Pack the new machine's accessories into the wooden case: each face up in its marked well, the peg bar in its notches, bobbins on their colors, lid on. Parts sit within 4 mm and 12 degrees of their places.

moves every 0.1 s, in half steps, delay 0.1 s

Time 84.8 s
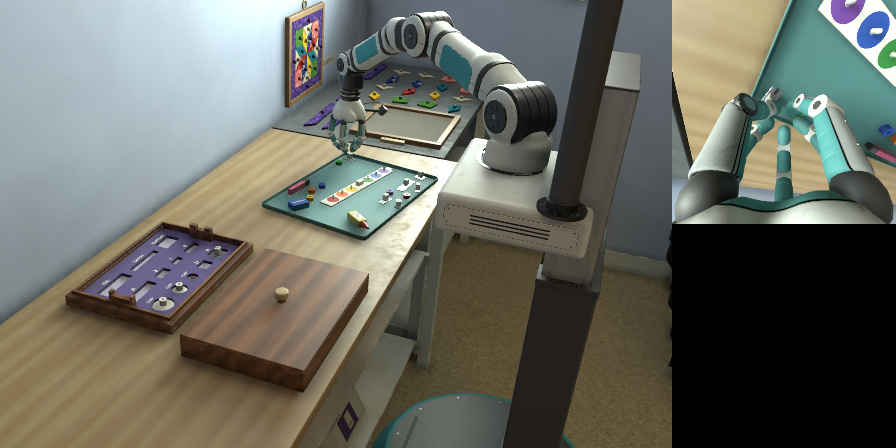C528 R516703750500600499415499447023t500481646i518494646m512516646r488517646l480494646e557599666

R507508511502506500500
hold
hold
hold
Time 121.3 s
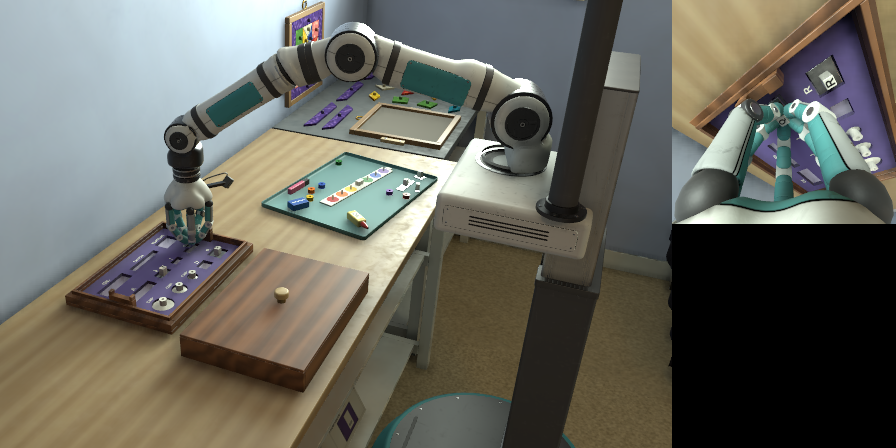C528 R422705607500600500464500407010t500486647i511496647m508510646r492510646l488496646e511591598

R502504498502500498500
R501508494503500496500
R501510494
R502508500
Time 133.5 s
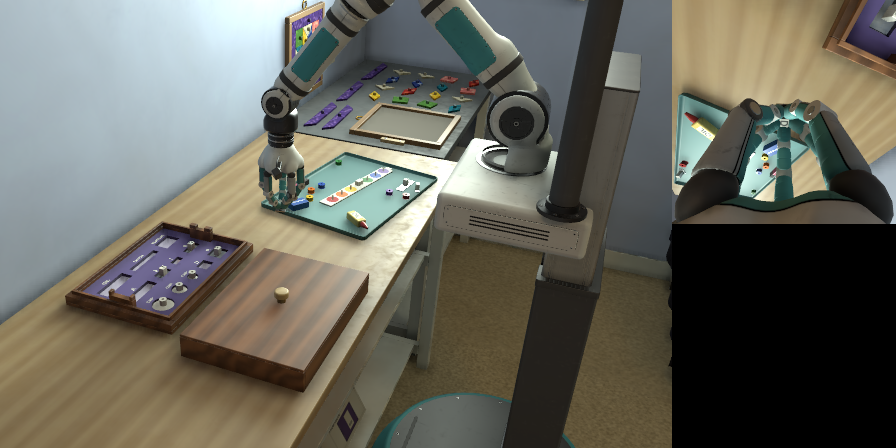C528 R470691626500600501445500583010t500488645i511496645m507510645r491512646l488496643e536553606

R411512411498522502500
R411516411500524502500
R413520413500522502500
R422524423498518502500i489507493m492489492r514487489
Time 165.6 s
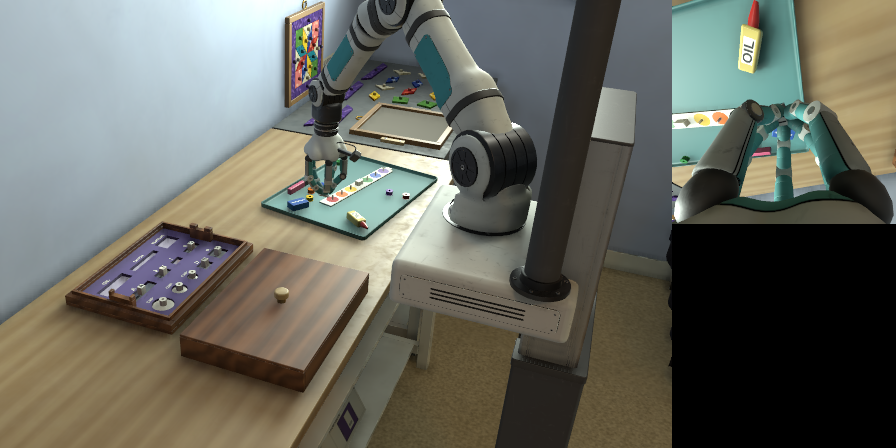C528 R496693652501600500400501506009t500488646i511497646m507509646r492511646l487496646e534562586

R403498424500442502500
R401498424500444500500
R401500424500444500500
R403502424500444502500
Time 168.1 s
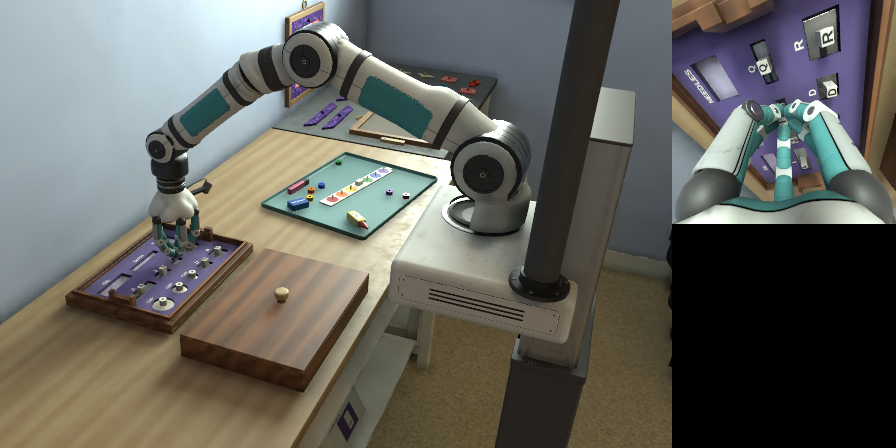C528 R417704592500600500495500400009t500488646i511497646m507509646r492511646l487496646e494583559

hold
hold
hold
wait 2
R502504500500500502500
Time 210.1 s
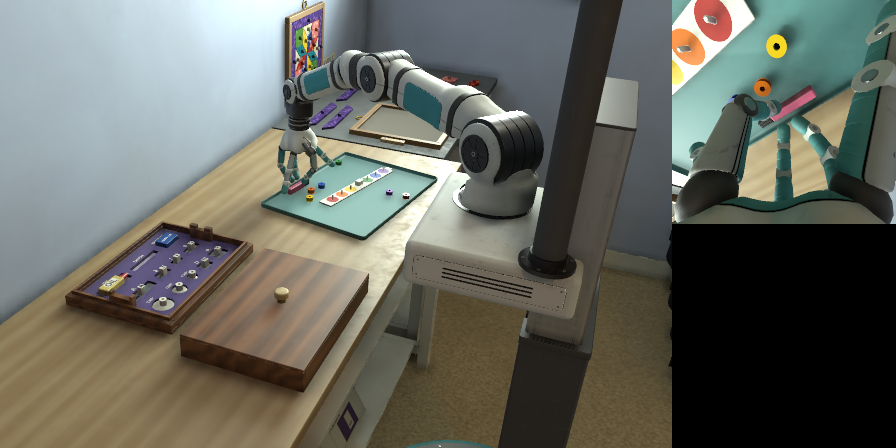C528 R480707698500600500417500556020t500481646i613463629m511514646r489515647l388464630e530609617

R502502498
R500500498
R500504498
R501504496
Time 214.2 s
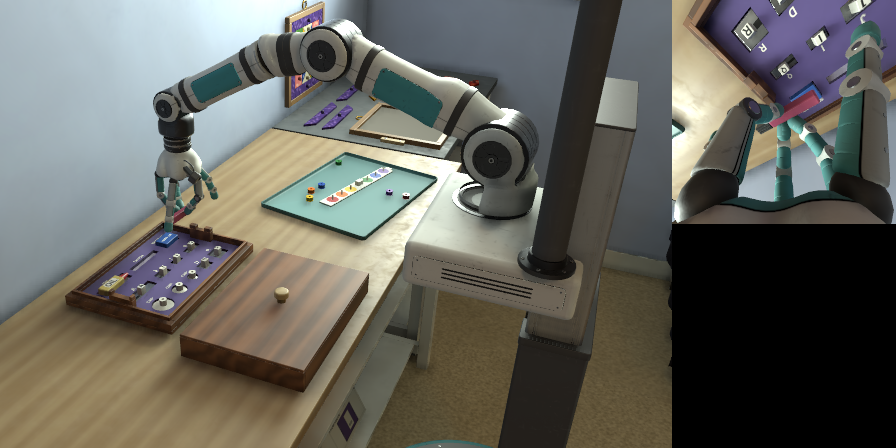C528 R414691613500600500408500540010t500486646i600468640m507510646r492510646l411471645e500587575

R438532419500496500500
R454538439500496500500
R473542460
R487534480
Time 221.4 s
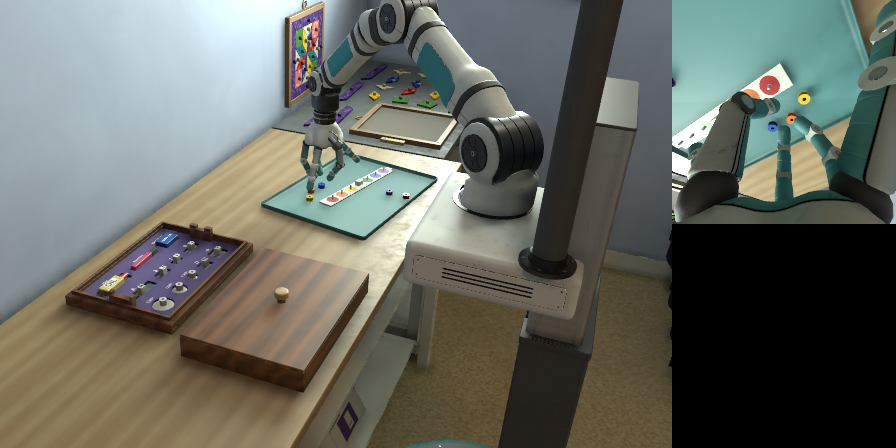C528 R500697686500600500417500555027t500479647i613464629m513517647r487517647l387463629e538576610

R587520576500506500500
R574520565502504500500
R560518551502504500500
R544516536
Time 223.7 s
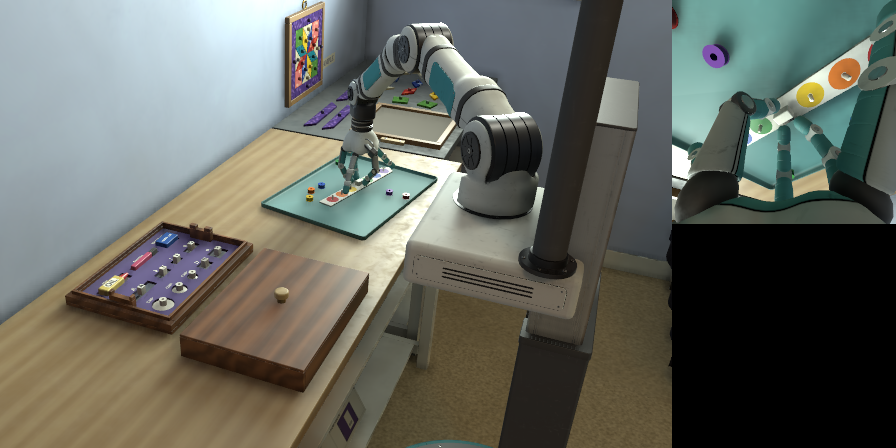C528 R523710706501600500420501561027t500479647i613464629m513517647r487517647l387463629e549595623

hold
Rt500502500m499498500r501498500
Rt500505500m497496500r503496500
Rt500505500m497496500r503496500
Rt500505500m496495500r503495500
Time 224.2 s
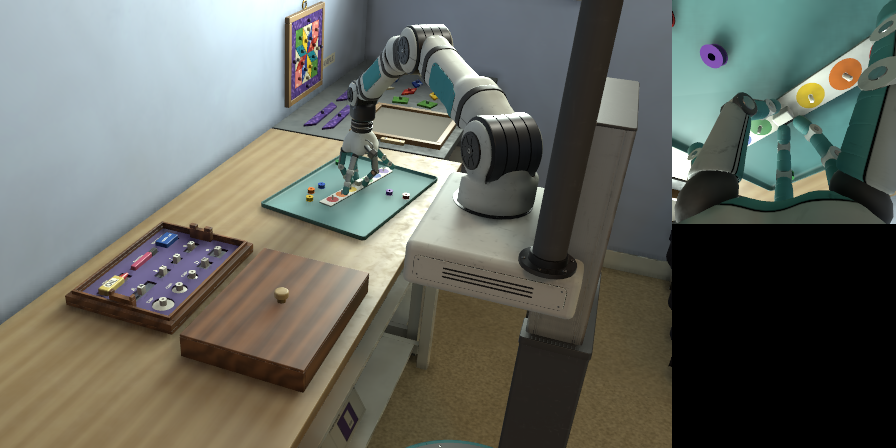C528 R523710706501600500420500561023t500481647i613464629m512516647r488516647l387463629e549595623

Rt500505500m496495500r503495500
Rt500505500m496495500r504495500
Rt500505497i499500501m497495497r503496497
Rt500516489i496501504m491488490r509488490l503501502
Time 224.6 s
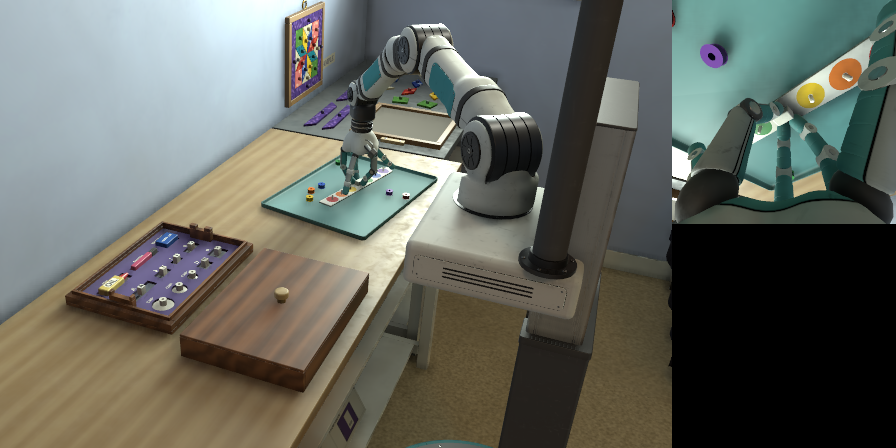C528 R523710706501600500420500561014t500485648i613464629m508512648r491512648l387463629e549595623

Rt500525481i494502505m487481483r513481483l505502505
Rt500527480i494502505m486480483r513480484l506502505
Ri494502505l506502505
Ri494502505m488480484l506502505
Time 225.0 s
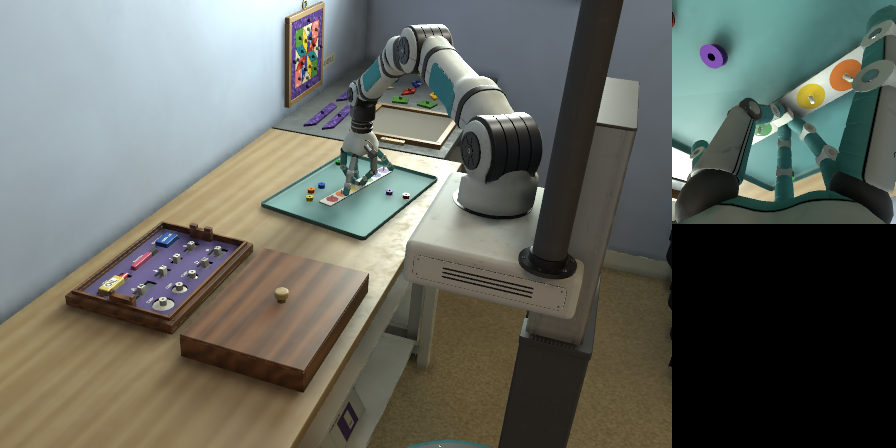C528 R523711706501600500420501561009t500487646i607465634m506511646r493511646l392465633e549595623

Ri494502504l506502505
Ri494502504l506502504
Ri494502504m488479484
R501496496i493502504
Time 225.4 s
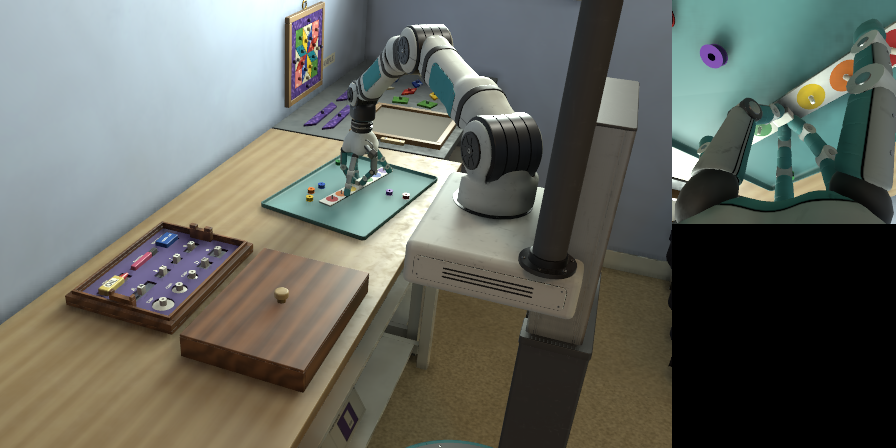C528 R523711706501600500420500561009t500487646i600468639m506511646r493511646l399467639e549595623

R495488491i494502504l504502503
R488480484i495501503m489479484r511480485l506502503
R474474468500498500500
R460472452500496500500l502501501
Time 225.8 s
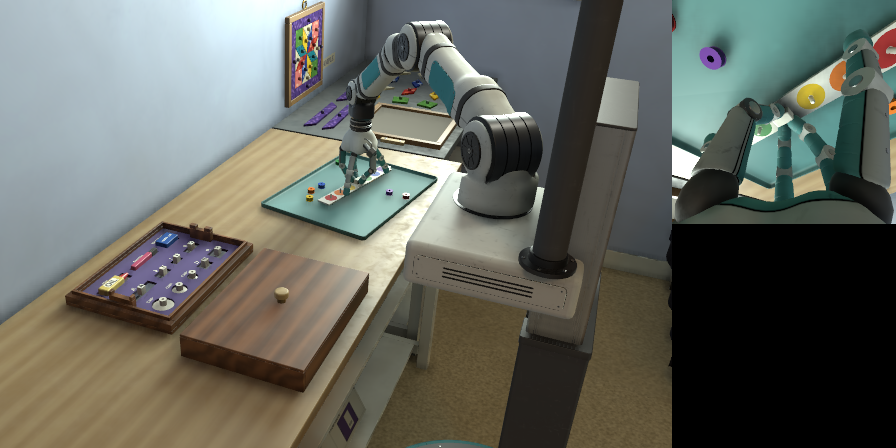C528 R521709705501600500420500561009t500487646i593470644m507511646r493511646l404469642e549593622

R446472434500496500500l503501501
R434472422500494500500
R427474415500494500500
R425476413500494500500l502500501
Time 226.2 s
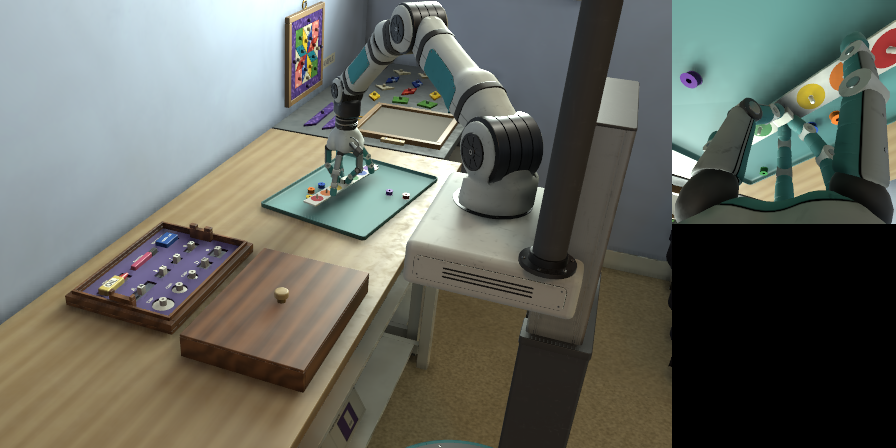C528 R510703692501600500418500558009t500487646i592470644m507510646r493511646l409471644e543581615

R425478411500494502500
R423480411498494502500
R423482411498494500500
R423482411500494500500m490478484r510479485
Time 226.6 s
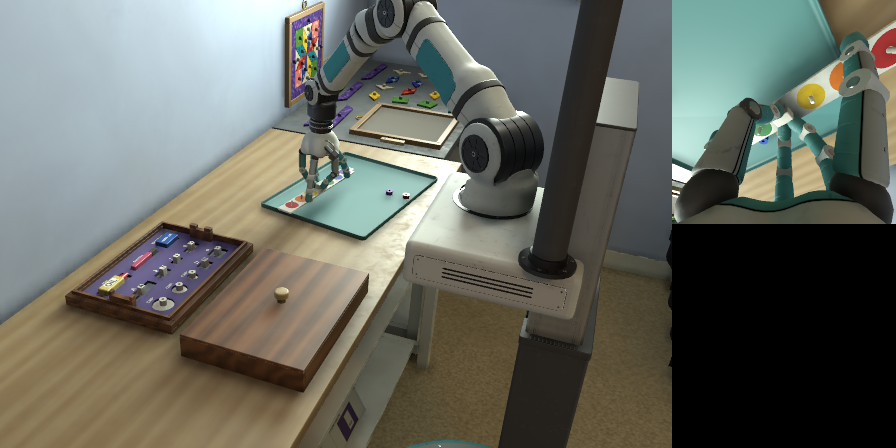C528 R493699673500600500416500554009t500487646i592470644m507510646r493511646l411471645e535572606

R423482411500494500500
R425484411498494500500
R425486411498494502500
R423488411500494502500
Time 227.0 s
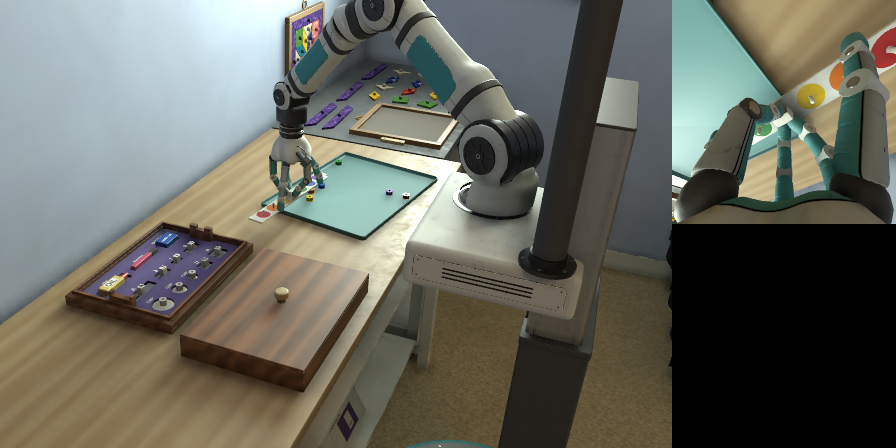C528 R476696653501600501414500550009t500487646i592470644m507510646r493510646l411471645e527566595

R423486413500494502500
R423488411498494500500
R425490411498496500500
R423492413500494500500
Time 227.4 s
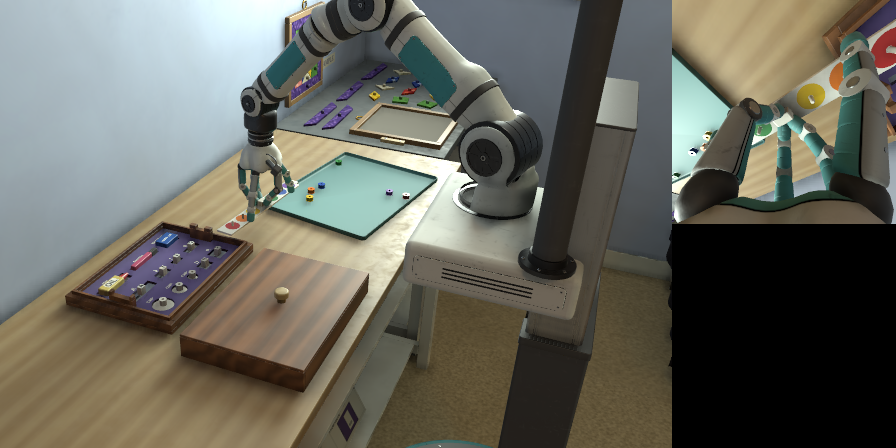C528 R458693634500600500411500546009t500487646i592470644m507510646r493510646l411471645e519565585

R423492413500494502500m491478484r509479485
R425492413500494502500
R425492413500494502500
R423494411498494500500
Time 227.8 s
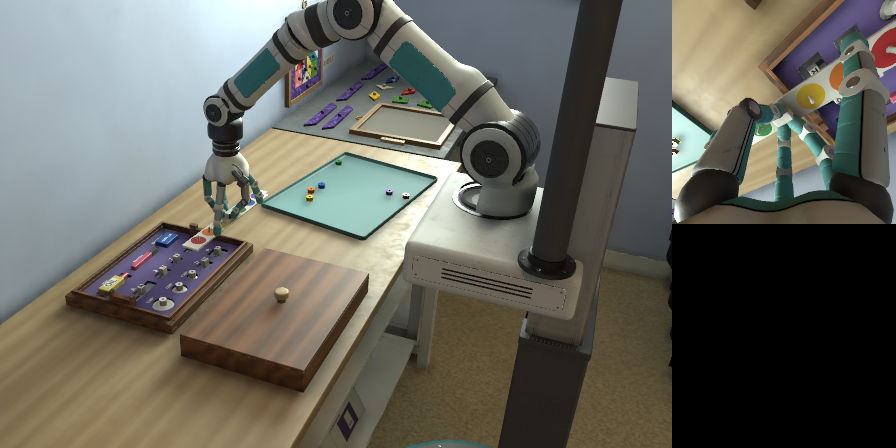C528 R441692614500600501410500543009t500487646i592470644m507510646r493510646l411471645e512566576

R423498413498494500500
R425500415500494502500
R434502422500494502500
R445504432
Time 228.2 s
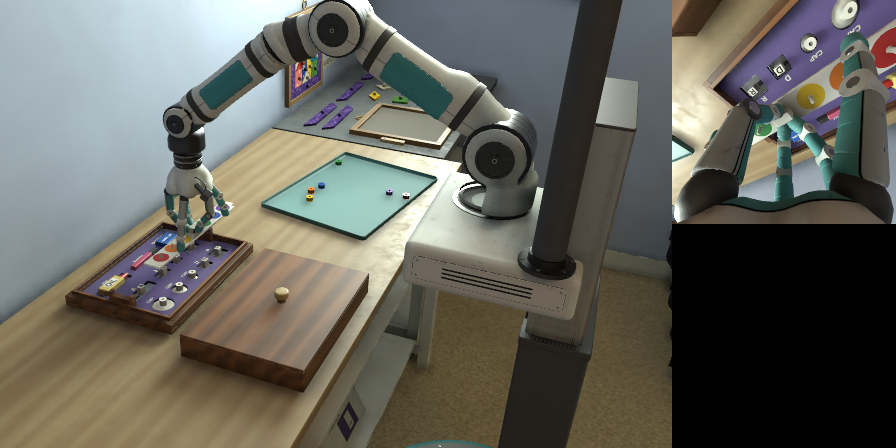C528 R424692595501600501408500539009t500487646i592470644m507510646r493510646l411471645e503572566

R456508450498498502500m491477484r508478485
R468510465
R484512482500498502500
R495510491
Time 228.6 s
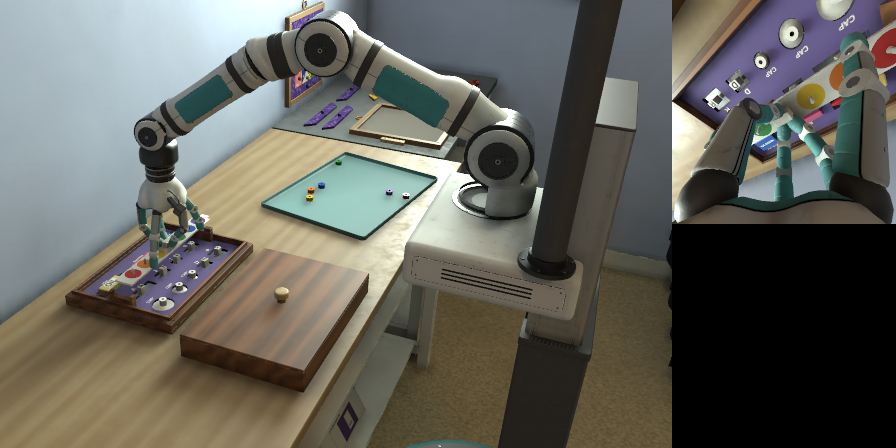C528 R413694583500600500407500537009t500487646i592470644m507510646r493510646l411471645e498579561

R501504496
hold
hold
hold
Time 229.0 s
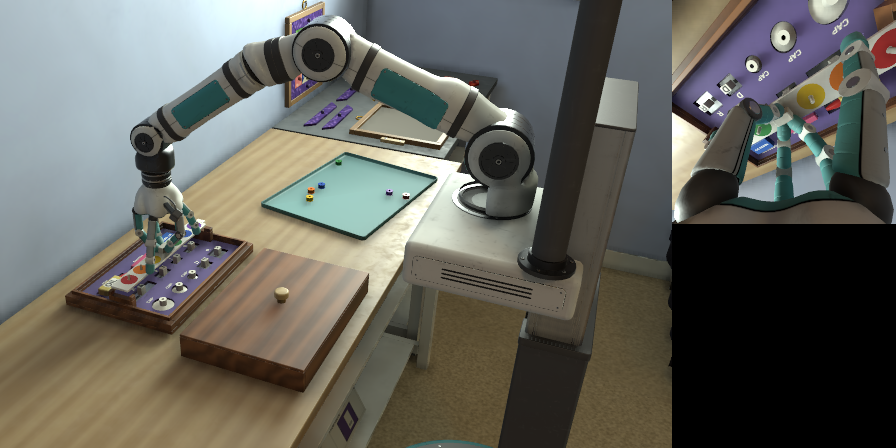C528 R412696581500600500407500536009t500487646i592470644m507510646r493510646l411471645e497580560

hold
hold
R503498505m492477484r507479486
R503498506
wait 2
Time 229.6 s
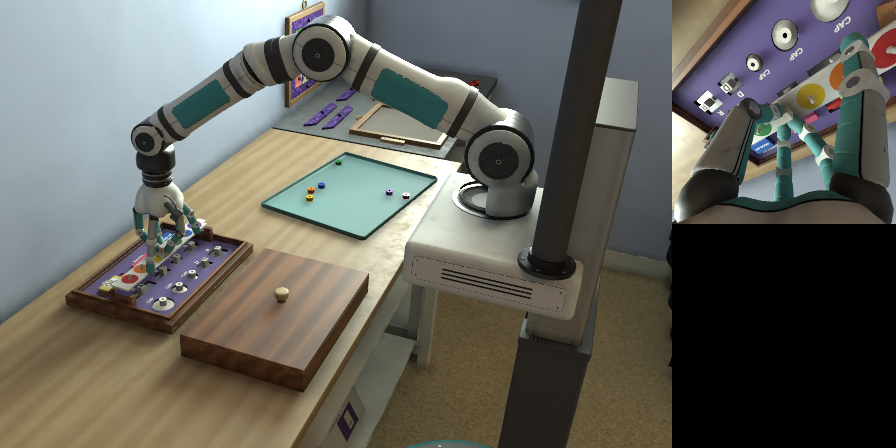C528 R412696582500600500407500536009t500487646i592470644m507510646r493510646l411471645e497580561

hold
hold
R504496501
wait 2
Rt500527480m493477484
hold
R502498500
R500502500498500498500
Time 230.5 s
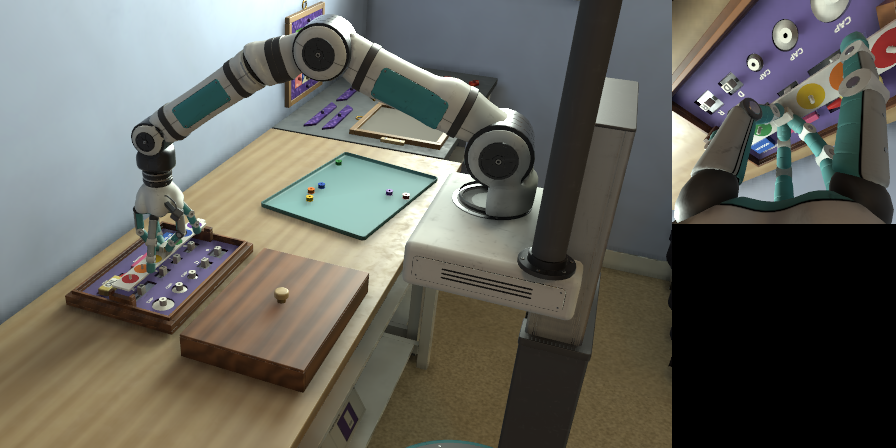C528 R412696582500600500407500536009t500487646i592470644m507510646r493510646l411471645e497580561

R500504498499500496500
R502506498
R502506500m493477485r506479487
R502508502
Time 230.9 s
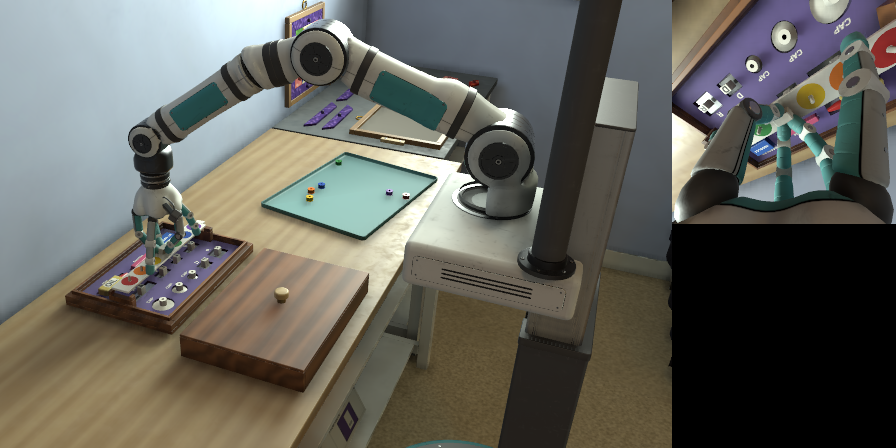C528 R412697582502600500407502536009t500487646i592470644m507510646r493510646l411471645e496582561

R502510502
R504512501
R504510501
hold
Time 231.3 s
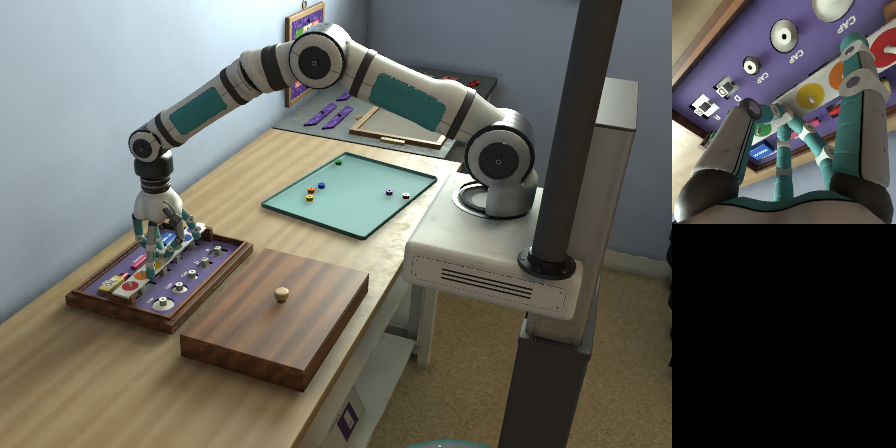C528 R412699582502600500407502536009t500487646i592470644m507510646r493510646l411471645e496584561

hold
R504498501
R504492501
R502486500
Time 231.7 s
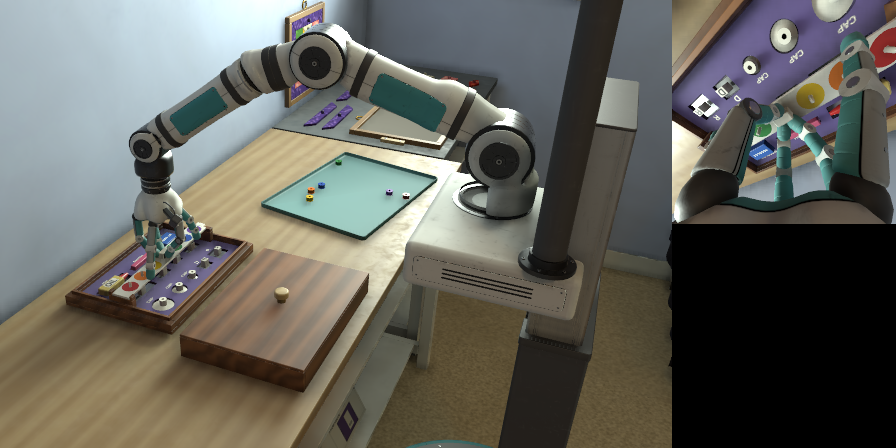C528 R412699582502600500407502536009t500487646i592470644m507510646r493510646l411471645e496584561

R502482500
hold
R504494501
hold
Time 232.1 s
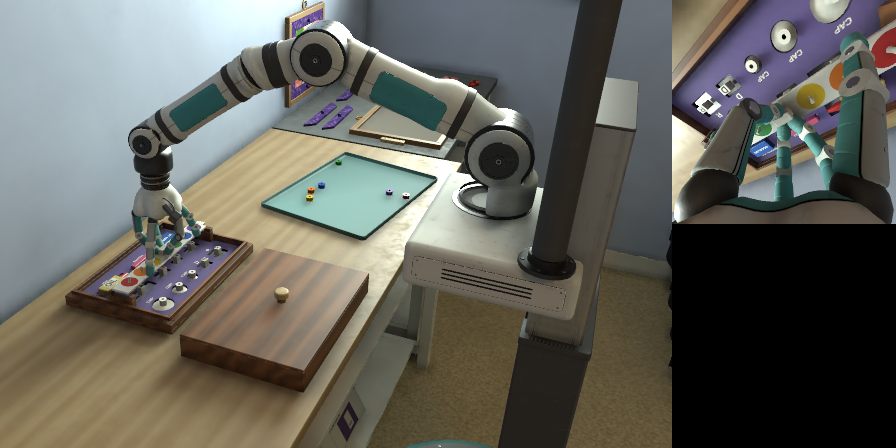C528 R412697582502600500407502536009t500487646i592470644m507510646r493510646l411471645e496583561

Rm494477485r505478487
hold
hold
hold
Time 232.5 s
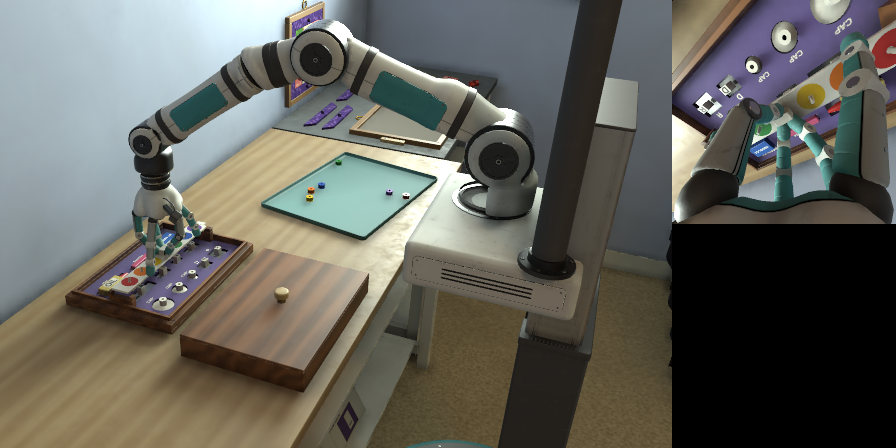C528 R412697582502600500407502536010t500487646i592470644m507510646r492510646l411471645e496582561

hold
R502498502
R502500502
R502504500
R502510500
R502512500
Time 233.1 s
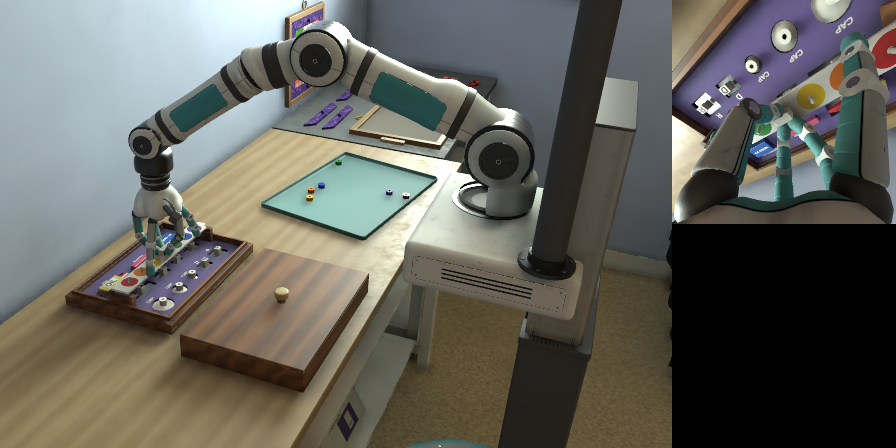C528 R412698582502600500407502536010t500487646i592470644m507510646r492510646l411471645e496583561

R504510503
hold
hold
hold
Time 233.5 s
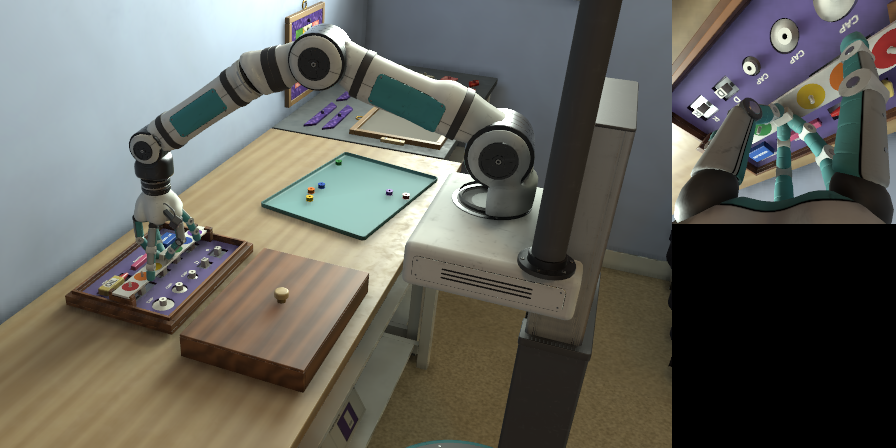C528 R412700582502600500407502536010t500487646i592470644m507510646r492510646l411471645e496584561

R502498500t500515491m496489493r504490494
Rt500500501m500499500r500499500
Rt500499500m501500500r499500500
Rm501500500r499500500
Rt500500498m501500499r499500499
Rt500500499m501501499r499501499
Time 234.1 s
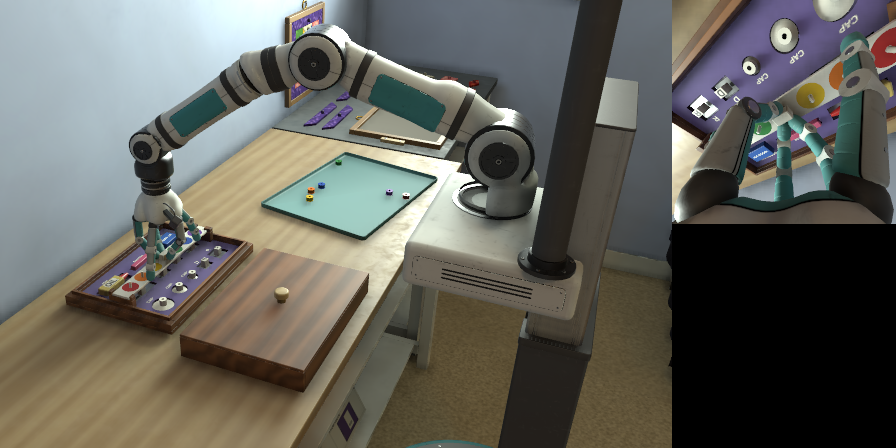C528 R412700582502600500407502536013t500484647i592470644m508512647r492512647l411471645e496584561

Rt500496499i501500499m503504499r496504499l498500499
Rt500495500i511497493m504505500r495505500l488496493
Ri513496492r497504501l487496492
Rt500499501i513496491m502502501l487496492
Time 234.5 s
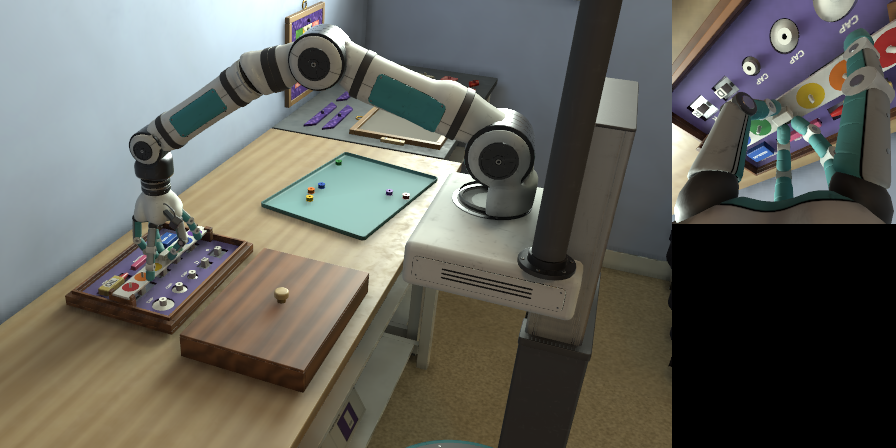C528 R412700582502600500407502536023t500480646i598468641m511515646r488515646l405469642e496584561

Ri510497492l489497492
Ri507498494l491497493
Ri508498493l492498494
Ri506498494l495498496
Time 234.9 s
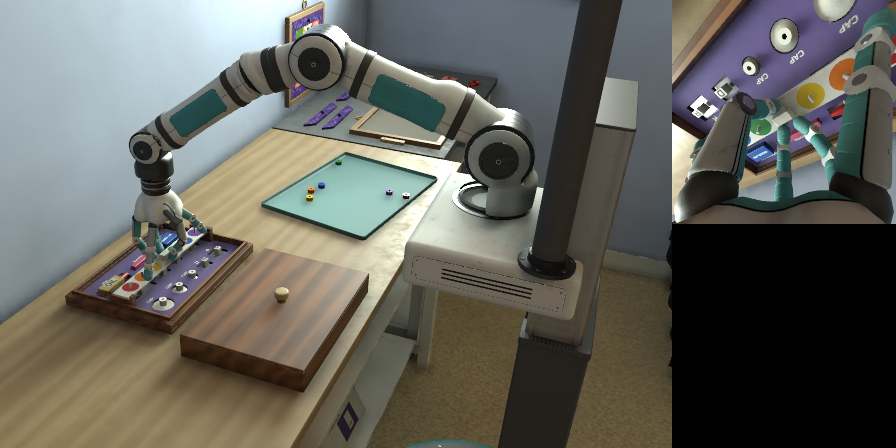C528 R412700582502600500407502536025t500479647i608465633m512517646r488517646l392465633e496584561

Ri503499497l497499498
R502492500i502499498
R502484500
R509472507500502500500
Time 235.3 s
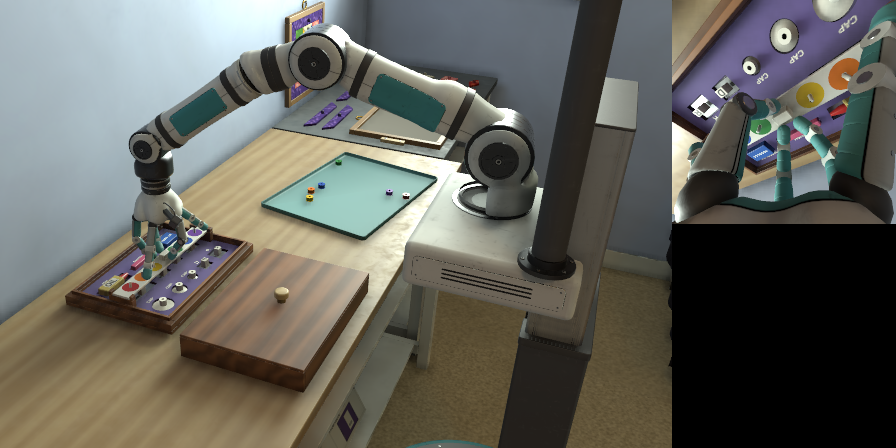C528 R412700582502600500407502536025t500479647i611464631m512517646r488517647l388464630e496584561

R519464521500506500500
R535464543500514500500t500498500m501501500r499501500
R550472563500520500500
R564482581500526500500t500499500
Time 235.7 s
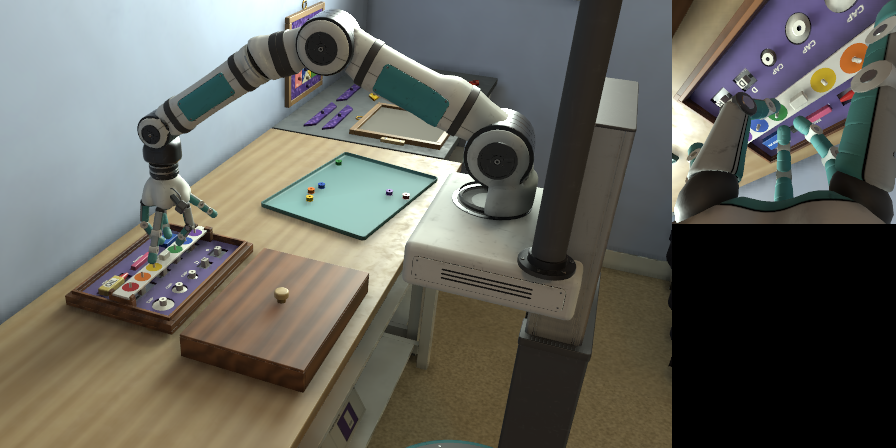C528 R417693588502600500410502543027t500479647i613463629m512517646r487517646l387463629e499578563

R574490593500532500500
R577496599500534500500
R579500600500534500500
R579504600502532500500
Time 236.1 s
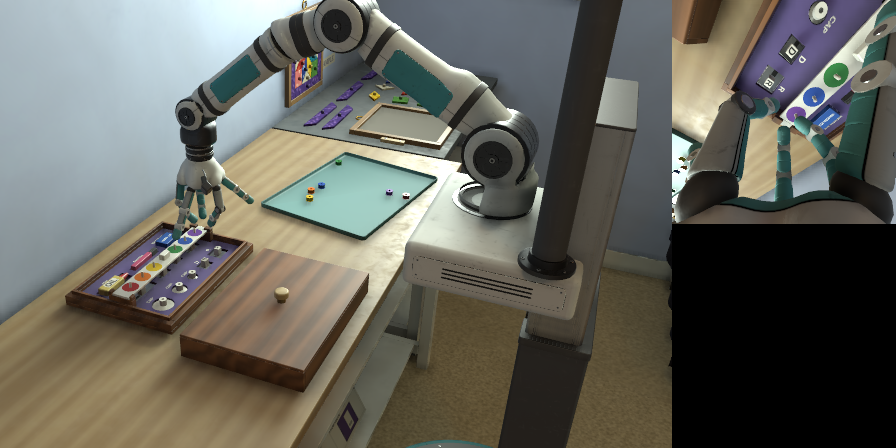C528 R433692609501600499422501563028t500478647i613463629m513518647r487518647l387463629e507571572

R579506600502532500500
R577510599500534500500
R577512599500534500500
R577512599502534500500
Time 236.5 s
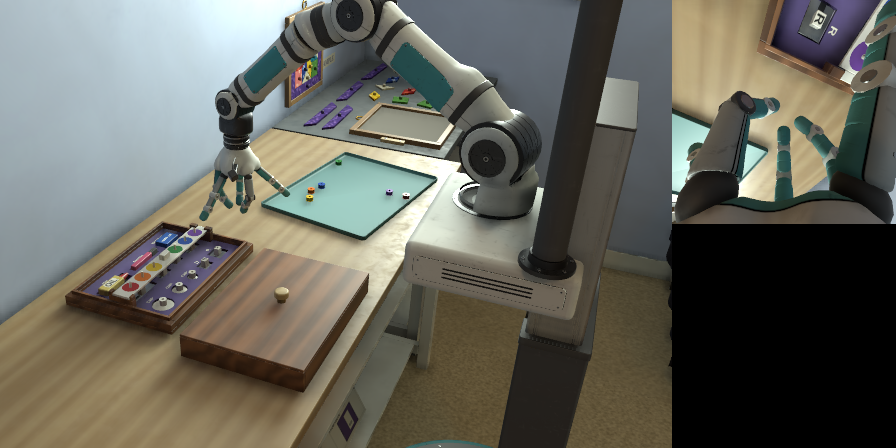C528 R450694631500600499441501581028t500478647i613463629m513518647r487518647l387463629e514568583

R578514597502532500500
R578516597502532500500
R578518597502534498500
R578520595500534498500
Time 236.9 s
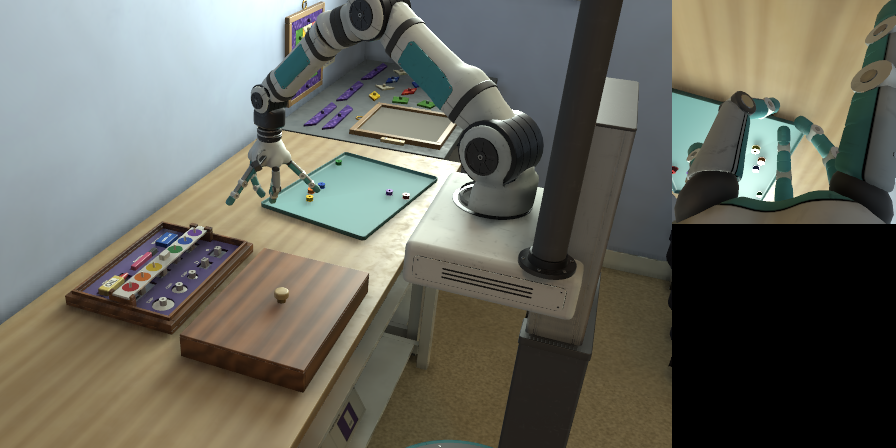C528 R466697653500600500463500593028t500478647i613463629m513518647r487518647l387463629e522571594

R576522593500532500500
R569522588502528500500
R558522575502524500500
R547520557502520500500
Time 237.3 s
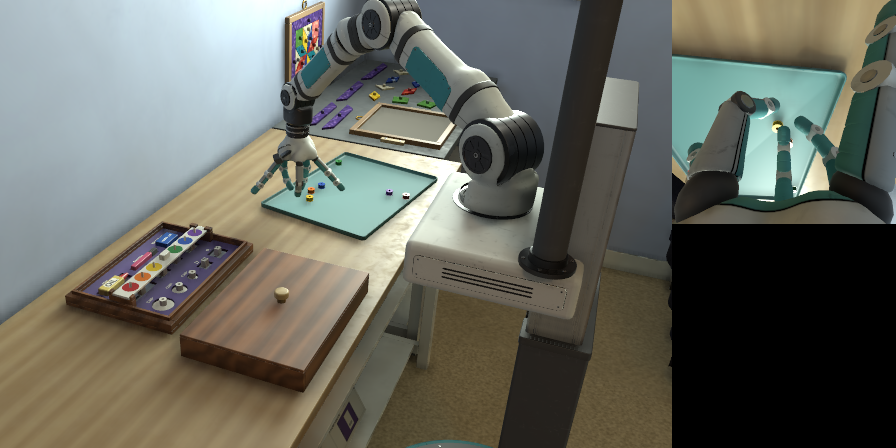C528 R482703673500600499486501599028t500478647i613463629m513518647r487518647l387463629e529578605

R535518541502516500500
R523514525502510500500
R513510512
R505506505502502500500
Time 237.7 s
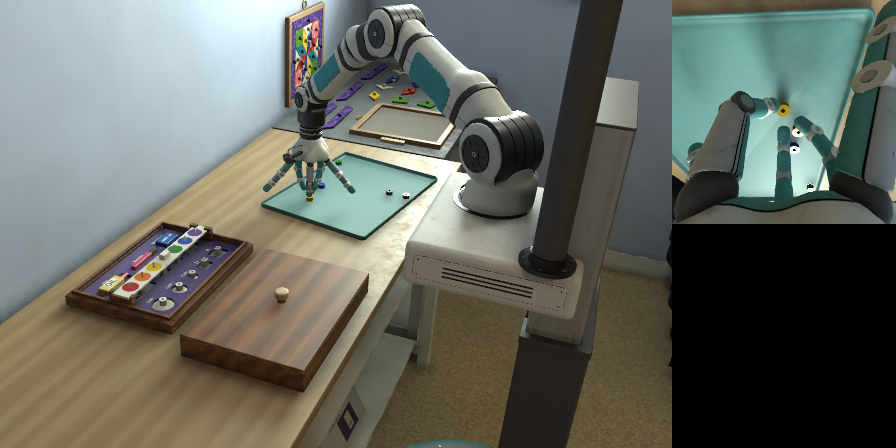C528 R489707681500600500496500600028t500478647i613463629m513518647r487518647l387463629e532584611

hold
hold
hold
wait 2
R499496494
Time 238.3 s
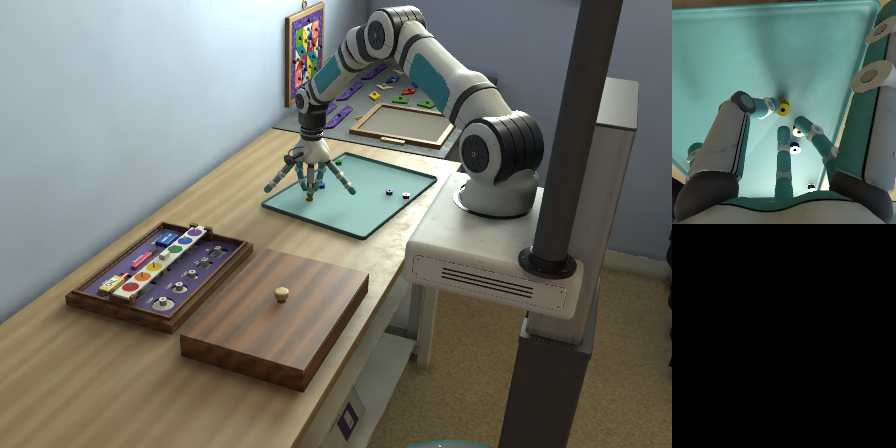C528 R489708682500600500497500600028t500478647i613463629m513518647r487518647l387463629e532585611

hold
hold
hold
R502506498
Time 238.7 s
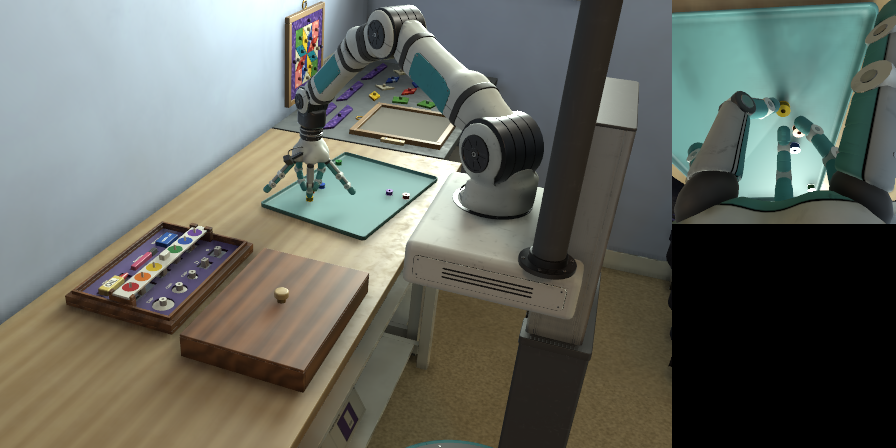C528 R489707681500600500497500600028t500478647i613463629m513518647r487518647l387463629e532584611

R503514496
R503516496
R500514498
R500510500
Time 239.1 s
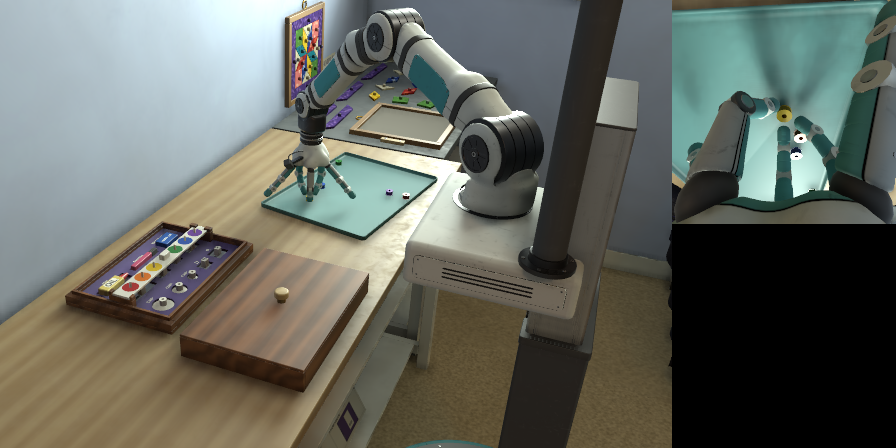C528 R489711681500600500497500600028t500478647i613463629m513518647r487518647l387463629e532586612

R500506498
hold
hold
Rt500502500m499499500r501499500
Rt500505500m497496500r503496500
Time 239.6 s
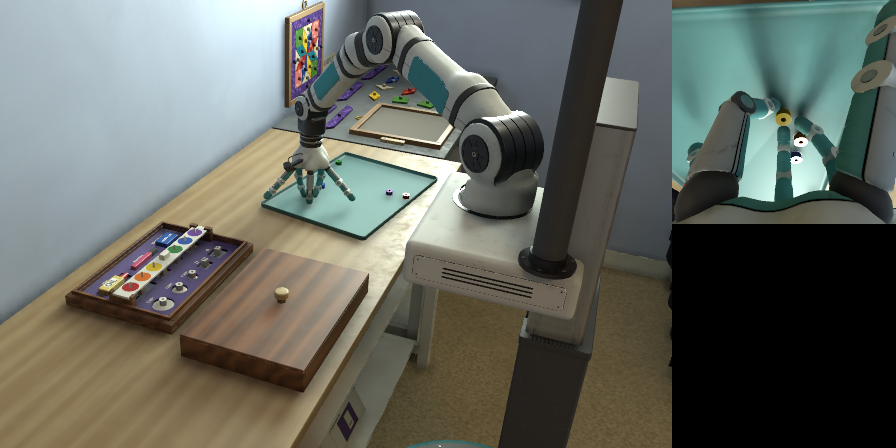C528 R489712681500600500497500600028t500478647i613463629m513518647r487518647l387463629e532587612

Rt500505500
Rt500505500m497496500r503496500
Rt500505500m497496500r503496500
R502500498t500501500m497496500r501500500
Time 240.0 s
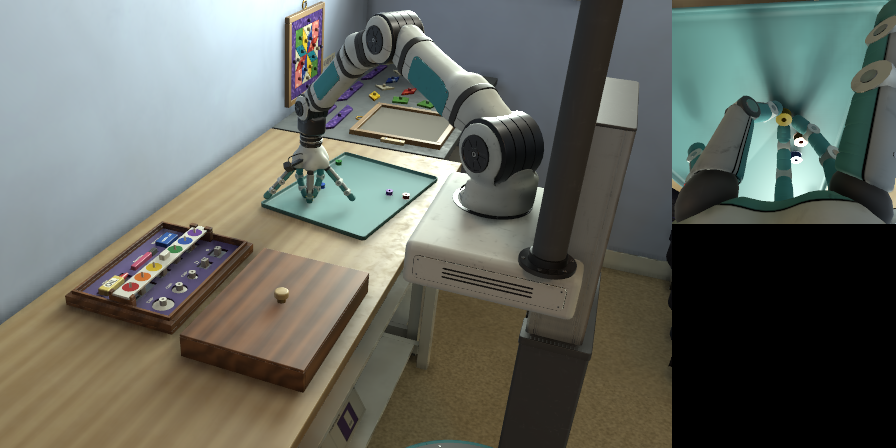C528 R489712681500600500497500600018t500484647i613463629m510514647r489514647l387463629e532587612

R502500498t500503498m498497498r502497498
Rt500508495i497501502m496495496r504494496l503501503
Rt500512493i494502505m494493494r506492494l506502505
Rt500510495i492503507m495494496r505493496l506502505
